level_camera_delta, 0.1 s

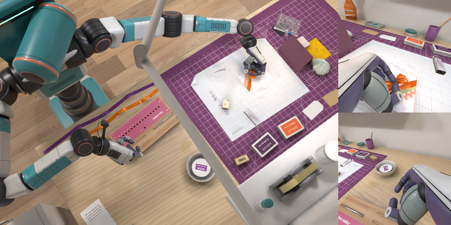R -124 1221 303, 41 77 49, 71 7 -70, 1, tips 17 33 104, 18 62 104, 6 36 87, -9 32 78, -18 32 70. L 371 1352 648, -26 69 -67, -94 -3 33, 0, tips 19 -38 104, 20 -55 103, 7 -32 73, -8 -29 66, -17 -30 59. Camera 1372, 0 94 33, 100 0 0

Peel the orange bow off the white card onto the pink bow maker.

R500500500500500500499t501500499i500500500m501500500r500500499l500501500 L499491500499500500500t499499499i501504498m500500501r500500499l501499502
